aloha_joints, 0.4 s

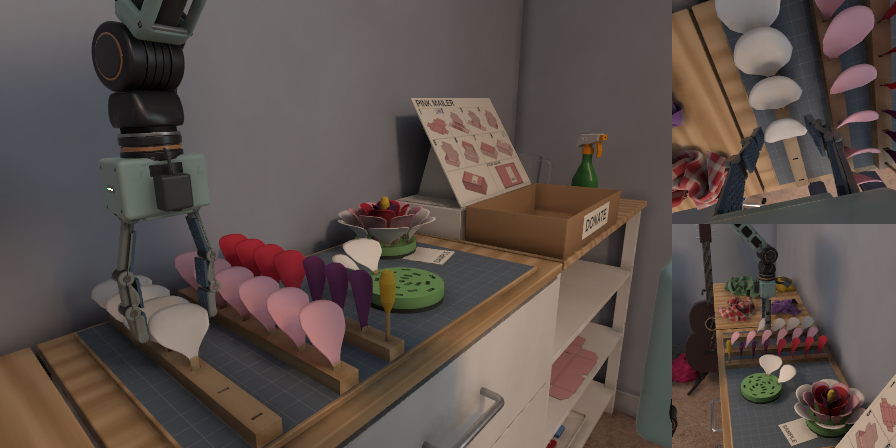R joints -23 48 -7 90 7 43 13, 550 171 889, -1 0 -100, 0 -100 0, 71. Torso joints 415. Base. Camera 75 369 1108, 69 -68 -25, -71 -70 -3
[-0.399, 0.837, -0.117, 1.575, 0.131, 0.744, 0.227, 0.51, 0.415, 0.000, 0.000, 0.000]

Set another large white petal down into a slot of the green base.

[-0.350, 0.667, -0.097, 1.642, 0.080, 0.842, -0.038, 0.51, 0.415, 0.000, 0.000, 0.000]
